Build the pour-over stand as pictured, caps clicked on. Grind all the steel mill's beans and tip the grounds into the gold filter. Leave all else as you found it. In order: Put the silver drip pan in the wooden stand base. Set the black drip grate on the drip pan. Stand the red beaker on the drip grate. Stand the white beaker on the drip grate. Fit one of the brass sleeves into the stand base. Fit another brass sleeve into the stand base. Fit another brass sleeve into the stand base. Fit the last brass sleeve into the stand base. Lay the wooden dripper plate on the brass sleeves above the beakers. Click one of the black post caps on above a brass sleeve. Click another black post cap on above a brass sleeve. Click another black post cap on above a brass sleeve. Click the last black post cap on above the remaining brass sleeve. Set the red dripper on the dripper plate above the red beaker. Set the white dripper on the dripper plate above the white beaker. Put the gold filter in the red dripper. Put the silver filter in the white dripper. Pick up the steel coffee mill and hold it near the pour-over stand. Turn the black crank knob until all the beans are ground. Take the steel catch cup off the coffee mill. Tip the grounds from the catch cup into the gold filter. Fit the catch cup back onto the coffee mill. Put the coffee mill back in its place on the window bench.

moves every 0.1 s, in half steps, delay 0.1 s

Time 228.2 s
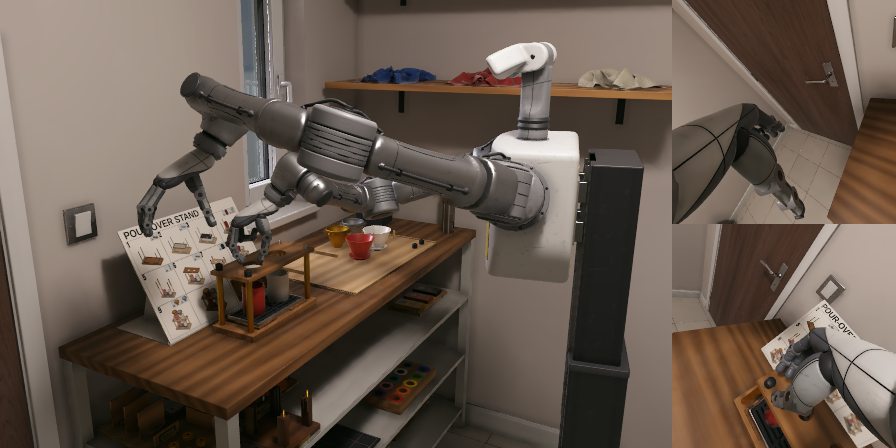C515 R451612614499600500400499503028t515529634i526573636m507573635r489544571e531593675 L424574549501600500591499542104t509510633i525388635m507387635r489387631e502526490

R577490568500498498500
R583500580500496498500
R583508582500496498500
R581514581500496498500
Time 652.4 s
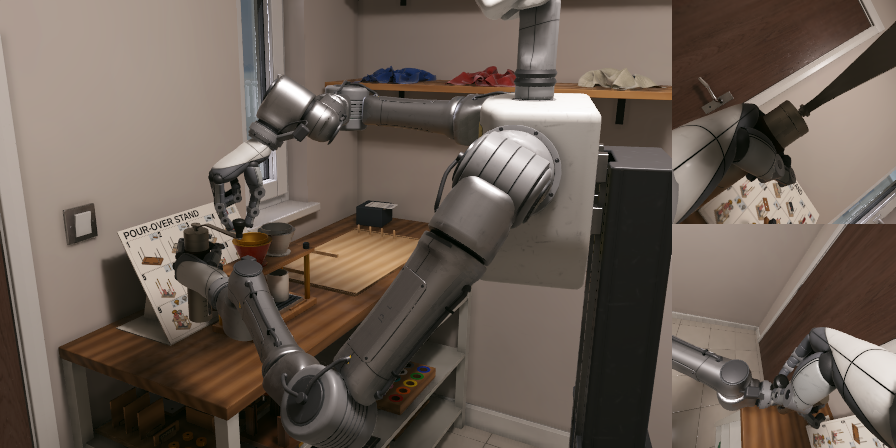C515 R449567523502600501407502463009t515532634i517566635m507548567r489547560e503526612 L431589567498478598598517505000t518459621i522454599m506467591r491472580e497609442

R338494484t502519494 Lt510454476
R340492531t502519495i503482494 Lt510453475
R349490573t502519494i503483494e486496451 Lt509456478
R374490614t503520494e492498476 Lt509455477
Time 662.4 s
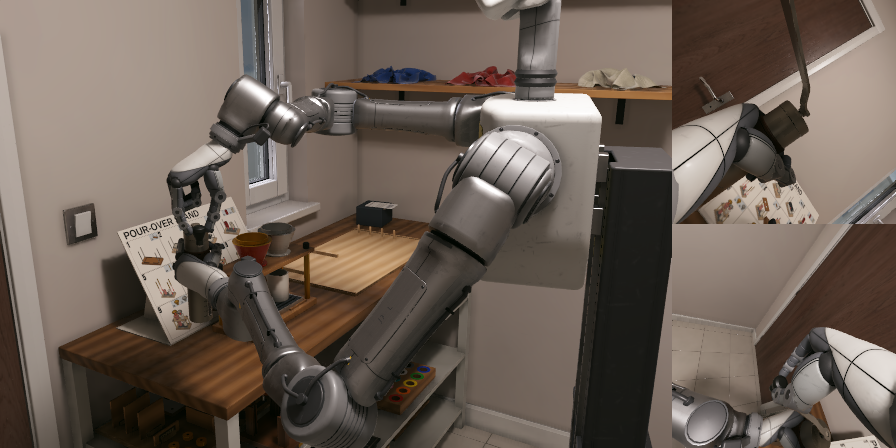C515 R431566518500600504407502463009t516532634i517567635m507549568r489547560e499526601 L431589566498478598598516506000t518459621i522454599m506467591r491472580e497609442

R352494590t501519494e491500468 Lt510454476
R378492625t501519494 Lt510453475
R416494656t501519494 Lt509457478
R455494673t501519494 Lt509455478
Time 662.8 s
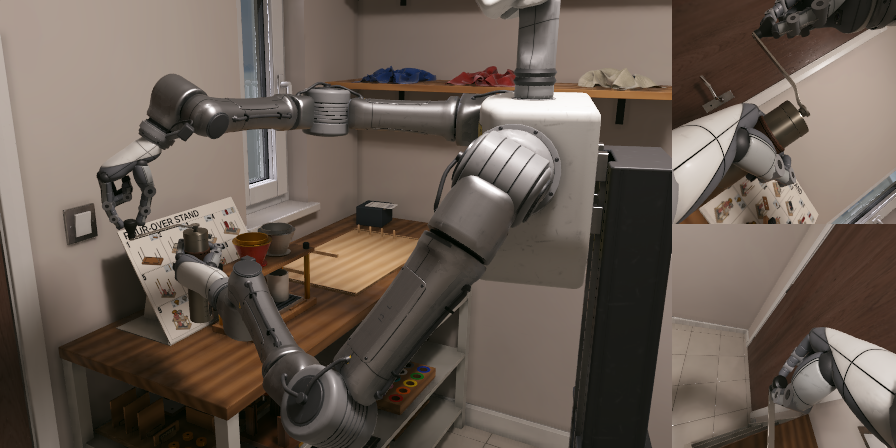C515 R402566536500600503407501463009t516532634i517566635m507549568r489547560e498526598 L431589567498478598599516505000t518459621i522454600m506467591r491472580e497609442

R503494677t501519494 Lt510454477
R549494673t501519494e556510630 L504494501t510453475
R593496654t501519494e583506651 Lt509456478
R628496626t501519494e601506650 Lt510455477
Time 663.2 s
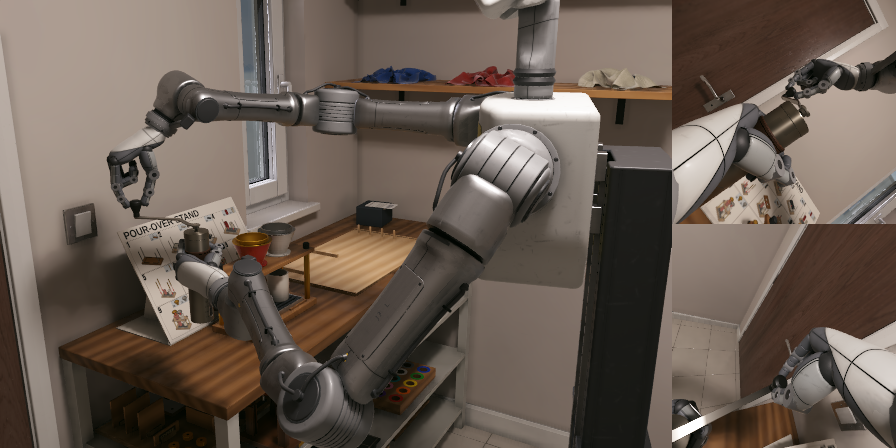C515 R404565571498600503407499463009t516532634i517567635m507549568r489547560e509527624 L431590567498480598599516505000t518459621i522454600m506467591r491472580e495608441

R655498586t501519494e614508638 Lt510454476
R673500543t501518494e612504613 Lt510453475
R678502493t501518495e600500587 Lt509456478
R668504448t501518495e570500553 Lt509455478
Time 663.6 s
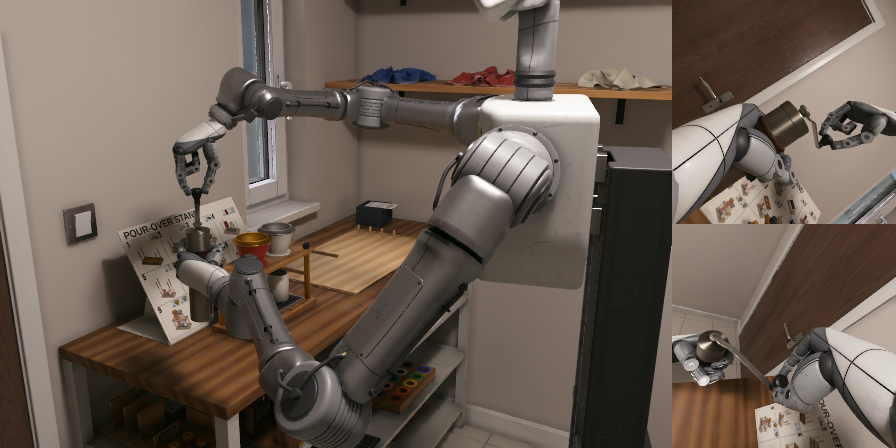C515 R430564586496600503407498464009t516533634i517568635m507549568r489547560e528528645 L432589568498480598598517505000t518459621i522454600m506467591r491472580e495608441

R647504404t501518495e527498519 Lt510454476
R619506369t501518494 Lt510453475e503504509
R579504341t501518494 Lt509456478
R539502326t501518494 Lt509455477
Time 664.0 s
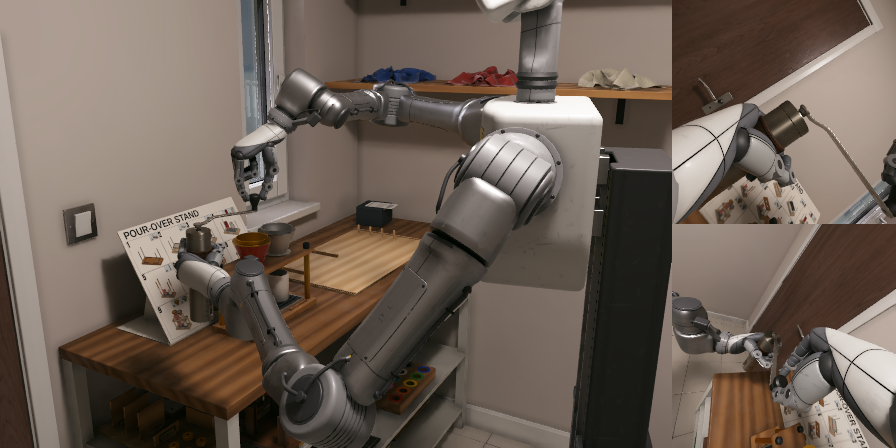C515 R462565565497600503407498464009t516533634i517567635m507549568r489547560e530527647 L431589567498479598598518506000t518459621i522454599m506467591r491472580e498610443

R493504324t501519494 Lt510454476
R448502332t501519494 Lt510453475
R407500358t501519494 Lt509457479r500483472
R375500389t501519494 Lt509455478
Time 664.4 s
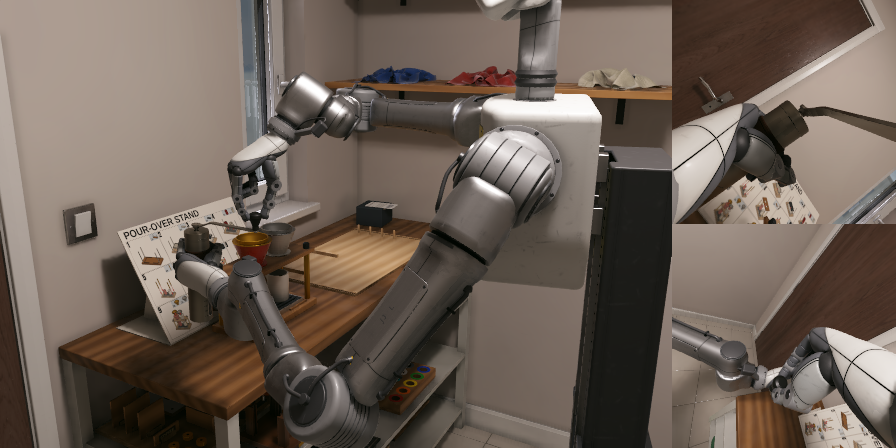C515 R460566535499600503407500464009t515532634i517566635m507549568r489547560e511528627 L431589567498478598598517506000t518459621i522454599m506467591r491472580e498610443

R352498431t501519494e448500391 Lt510454476
R337498477t501519494e465496411 Lt510453475e492494501
R337496526t501520494e477500433 Lt509456478
R347494571t501519494e487502457 Lt509455477
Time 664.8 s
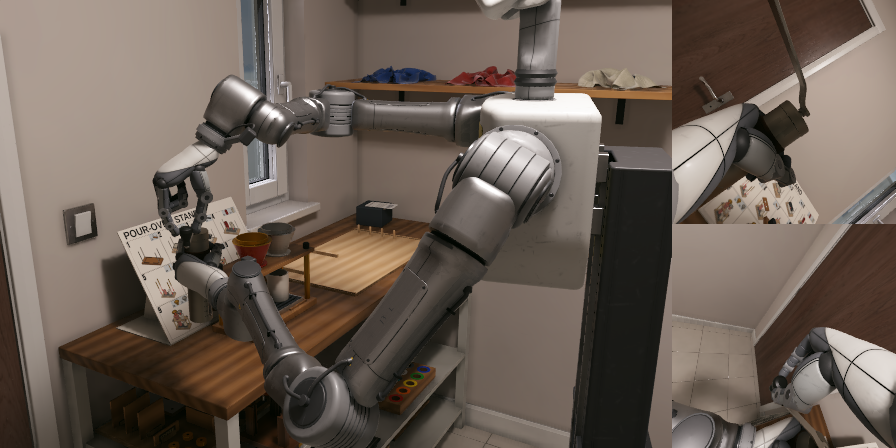C515 R425566518500600504407502463009t515532634i517566635m507549568r489547560e498527599 L431589567498478598599516505000t518459621i522454599m506467591r491472580e498610443

R366492612t501519494e495502481 Lt510454476e490490500
R399494645t501519494e504502511 Lt510453475
R442496666t501519494e516510548 Lt509457478
R485492676t501519494e530508584 Lt509455478
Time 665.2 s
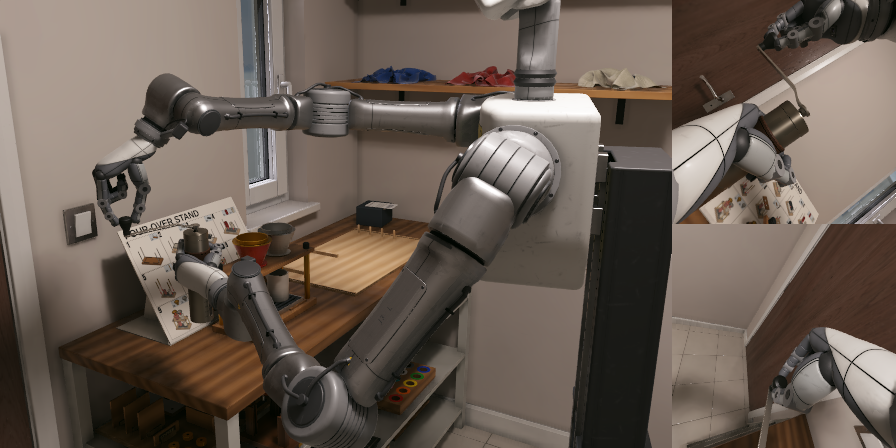C515 R399566541500600503407501463009t516532634i517567635m507549568r489547560e498526600 L431589567498478598599515505000t518459621i522454600m506467591r491472580e497610442

R532496674t501519494e548510618 Lt510454477e496496501
R575496660t501519494e571514640 Lt510453475
R617498632t501519494e593516651 Lt509456478
R637496597t501519494e602508636 Lt510455477e505502509
